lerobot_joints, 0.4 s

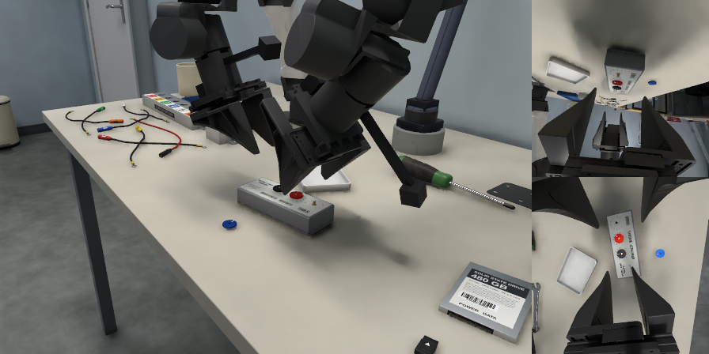R joints 30 35 70 69 68 111, 404 21 97, -12 37 -92, 98 20 -5, 36. L joints 18 12 109 39 51 -59, 396 113 68, 8 -68 -73, 99 10 1, 75. Camera 739 499 292, -53 -75 -39, -81 58 0
{"right_j1.pos": 30.4, "right_j2.pos": 35.5, "right_j3.pos": 70.5, "right_j4.pos": 69.1, "right_j5.pos": 67.5, "right_j6.pos": 110.6, "right_grip.pos": 48, "left_j1.pos": 17.6, "left_j2.pos": 11.5, "left_j3.pos": 108.9, "left_j4.pos": 38.5, "left_j5.pos": 51.3, "left_j6.pos": -59.4, "left_grip.pos": 100}

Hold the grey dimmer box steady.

{"right_j1.pos": 34.0, "right_j2.pos": 37.5, "right_j3.pos": 72.3, "right_j4.pos": 62.0, "right_j5.pos": 66.9, "right_j6.pos": 111.5, "right_grip.pos": 48, "left_j1.pos": 17.8, "left_j2.pos": 12.0, "left_j3.pos": 116.0, "left_j4.pos": 27.2, "left_j5.pos": 51.3, "left_j6.pos": -55.9, "left_grip.pos": 100}
